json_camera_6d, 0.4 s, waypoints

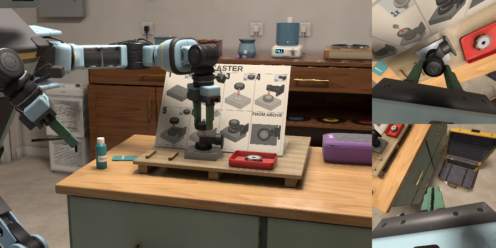R -249 36 1102, 62 71 35, 28 21 -93, 4. L 53 0 1545, 1 98 22, 55 18 -82, 51. Base. Camera 1154, -1 -97 -23
{"right": {"position": [-0.249, 0.036, 1.102], "rotation": [0.736, -0.674, 0.069, 0.284, 0.214, -0.935], "gripper": 0.004}, "left": {"position": [0.053, 0.000, 1.545], "rotation": [0.834, -0.127, 0.537, 0.552, 0.177, -0.815], "gripper": 0.051}, "base": [0.000, 0.000, 0.000]}

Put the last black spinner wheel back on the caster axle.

{"right": {"position": [-0.249, 0.036, 1.102], "rotation": [0.736, -0.674, 0.069, 0.284, 0.214, -0.935], "gripper": 0.000}, "left": {"position": [0.053, 0.012, 1.549], "rotation": [0.839, -0.125, 0.530, 0.545, 0.177, -0.820], "gripper": 0.041}, "base": [0.000, 0.000, 0.000]}
